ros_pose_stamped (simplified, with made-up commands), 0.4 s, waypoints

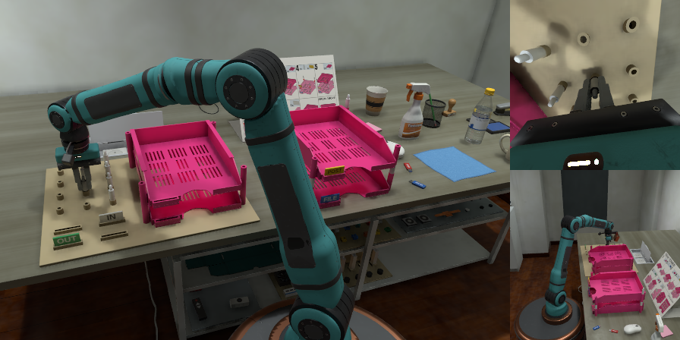R 639 457 43, -1 0 -100, 14 99 0, 14. Camera -483 514 734, 75 -41 -52, -46 -89 4
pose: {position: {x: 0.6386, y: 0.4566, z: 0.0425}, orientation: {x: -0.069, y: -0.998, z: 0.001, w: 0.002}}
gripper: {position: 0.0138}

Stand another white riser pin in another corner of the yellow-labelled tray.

pose: {position: {x: 0.6293, y: 0.4346, z: 0.1206}, orientation: {x: -0.069, y: -0.998, z: 0.001, w: 0.003}}
gripper: {position: 0.0001}
